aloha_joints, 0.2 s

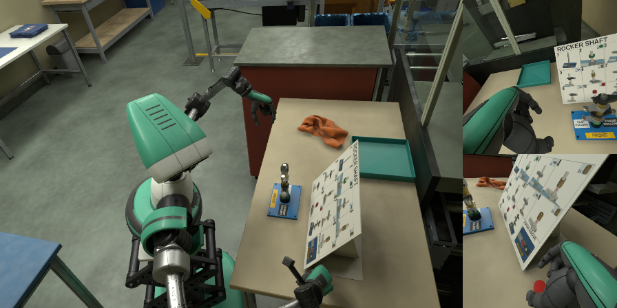R joints 121 90 -109 104 127 -60 -12, 472 -323 920, -22 46 -86, 91 42 -1, 28, tips 15 17 124, 15 76 126, 7 43 74, -10 40 66, -21 39 60. L joints 103 74 -45 118 96 -91 53, 450 232 1144, 1 -34 -94, -100 -1 -1, 28, tips 16 -17 124, 15 -76 125, 7 -44 74, -10 -40 66, -21 -39 60. Torso joints 173. Base. Camera 293 -817 1922, 0 75 -66, 99 -10 -12
[1.800, 1.286, -0.793, 2.056, 1.682, -1.583, 0.932, 0.29, 0.016, -0.017, 0.124, 0.015, -0.076, 0.125, 0.007, -0.044, 0.074, -0.010, -0.040, 0.066, -0.021, -0.039, 0.060, 2.110, 1.579, -1.898, 1.809, 2.209, -1.041, -0.203, 0.29, 0.015, 0.017, 0.124, 0.015, 0.076, 0.126, 0.007, 0.043, 0.074, -0.010, 0.040, 0.066, -0.021, 0.039, 0.060, 0.173, 0.000, 0.000, 0.000]

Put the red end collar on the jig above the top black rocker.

[1.800, 1.288, -0.793, 2.056, 1.683, -1.583, 0.932, 0.29, 0.016, -0.017, 0.124, 0.015, -0.076, 0.125, 0.007, -0.044, 0.074, -0.010, -0.040, 0.065, -0.021, -0.039, 0.060, 2.074, 1.544, -1.907, 1.678, 2.292, -1.113, -0.393, 0.29, 0.015, 0.017, 0.124, 0.015, 0.076, 0.126, 0.007, 0.043, 0.074, -0.010, 0.040, 0.066, -0.022, 0.039, 0.059, 0.173, 0.000, 0.000, 0.000]
